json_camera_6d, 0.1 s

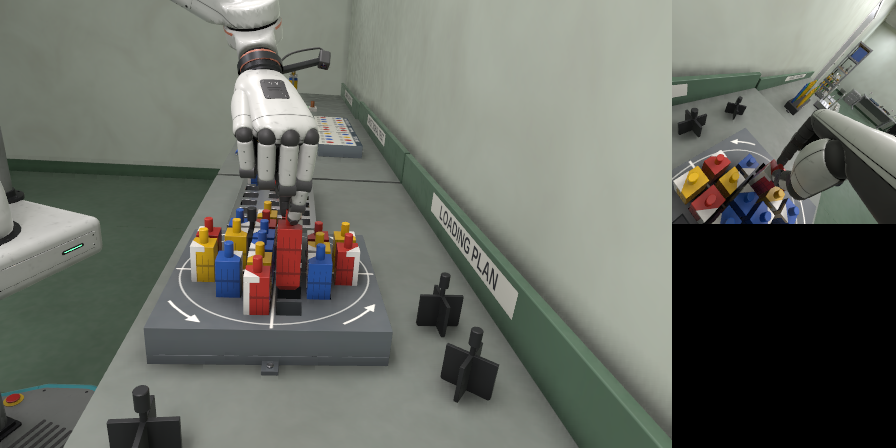R -67 -24 685, -4 94 34, 37 33 -87, 0, tips 21 51 177, 23 80 178, 9 64 89, -15 61 79, -31 59 72. Camera 443, 7 -92 -37
{"arm": {"position": [-0.067, -0.024, 0.685], "rotation": [0.929, -0.095, 0.357, 0.368, 0.332, -0.869], "gripper": 0.000, "thumb": [0.021, 0.051, 0.177], "index": [0.023, 0.080, 0.178], "middle": [0.009, 0.064, 0.089], "ring": [-0.015, 0.061, 0.079], "little": [-0.031, 0.059, 0.072]}}

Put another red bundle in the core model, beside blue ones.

{"arm": {"position": [-0.068, -0.008, 0.691], "rotation": [0.932, -0.096, 0.350, 0.362, 0.331, -0.871], "gripper": 0.000, "thumb": [0.024, 0.067, 0.171], "index": [0.026, 0.064, 0.172], "middle": [0.009, 0.063, 0.090], "ring": [-0.015, 0.061, 0.079], "little": [-0.030, 0.059, 0.073]}}
